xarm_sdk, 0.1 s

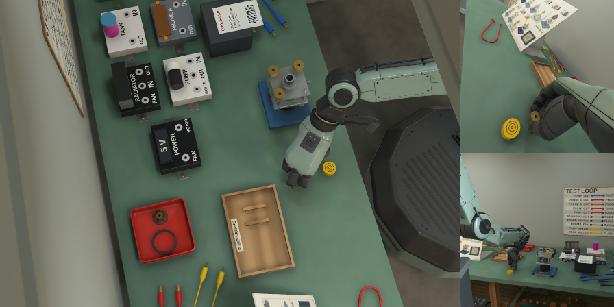R 591 -166 19, 0 0 -100, 93 37 0, 20, tips 19 37 149, 31 76 150, 8 76 150, -14 48 79. Base. Camera 1046 186 1591, -20 -29 -94, -84 54 1
arm.set_servo_cartesian([591.2, -166.3, 19.2, 179.9, -0.1, 111.8])
arm.set_gripper_position(147)
arm.move_thumb(19.3, 36.7, 148.7)
arm.move_index(31.1, 75.6, 149.9)
arm.move_middle(8.3, 75.9, 149.6)
arm.move_ring(-13.7, 48.5, 79.4)
base.move(0.0, 0.0, 0.0)

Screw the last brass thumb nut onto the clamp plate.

arm.set_servo_cartesian([591.5, -166.2, 18.7, 179.8, -0.1, 111.8])
arm.set_gripper_position(94)
arm.move_thumb(19.2, 38.6, 148.8)
arm.move_index(30.6, 73.0, 149.9)
arm.move_middle(8.3, 71.3, 149.6)
arm.move_ring(-13.7, 48.5, 79.5)
